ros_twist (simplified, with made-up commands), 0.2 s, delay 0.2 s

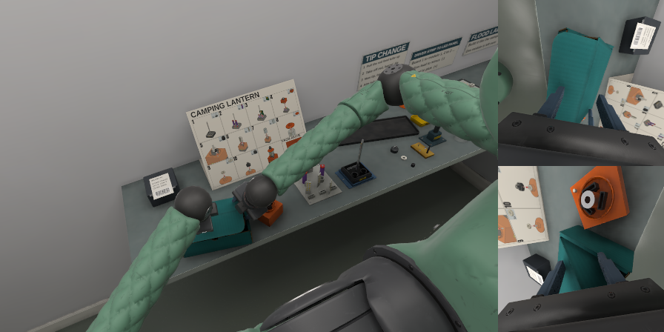R 642 174 989, 51 17 -84, -80 -25 -54, 61. L 607 299 1060, 46 -10 -88, 86 -19 47, 61. Base. Camera 22 327 1805, 68 -22 -70, -40 -91 -10

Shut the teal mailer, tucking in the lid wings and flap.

right_twist: {linear: {x: 0.000, y: 0.000, z: 0.000}, angular: {x: 0.00, y: 0.00, z: 0.00}}
right_gripper: {position: 0.061}
left_twist: {linear: {x: 0.066, y: -0.016, z: -0.069}, angular: {x: 0.00, y: 0.00, z: 0.00}}
left_gripper: {position: 0.061}
cmd_vel: {linear: {x: 0.000, y: 0.000}, angular: {z: 0.00}}
